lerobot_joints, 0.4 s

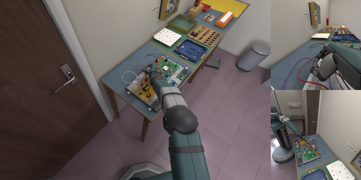R joints -80 73 57 -11 57, 162 823 34, -41 61 -68, 78 62 9, 0, tips 19 38 105, 20 48 106, 7 44 64. Torso joints 640. Base. Head 77 58. Camera -46 235 744, 12 51 -85, 98 -22 0
{"j1.pos": -80.4, "j2.pos": 73.1, "j3.pos": 57.2, "j4.pos": -11.1, "j5.pos": 56.6, "grip.pos": 0, "thumb_x.pos": 19.0, "thumb_y.pos": 38.4, "thumb_z.pos": 104.7, "index_x.pos": 20.0, "index_y.pos": 48.2, "index_z.pos": 105.7, "middle_x.pos": 6.8, "middle_y.pos": 44.1, "middle_z.pos": 63.7, "t1.pos": 640.0, "forward.pos": 0.0, "left.pos": 0.0, "turn_left.pos": 0.0, "pan.pos": 77.3, "tilt.pos": 58.4}

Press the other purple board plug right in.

{"j1.pos": -80.5, "j2.pos": 73.8, "j3.pos": 56.8, "j4.pos": -10.5, "j5.pos": 56.5, "grip.pos": 0, "thumb_x.pos": 18.0, "thumb_y.pos": 35.9, "thumb_z.pos": 105.6, "index_x.pos": 18.6, "index_y.pos": 56.7, "index_z.pos": 106.6, "middle_x.pos": 5.8, "middle_y.pos": 44.2, "middle_z.pos": 70.9, "t1.pos": 638.8, "forward.pos": 0.0, "left.pos": 0.0, "turn_left.pos": 0.0, "pan.pos": 77.2, "tilt.pos": 58.4}
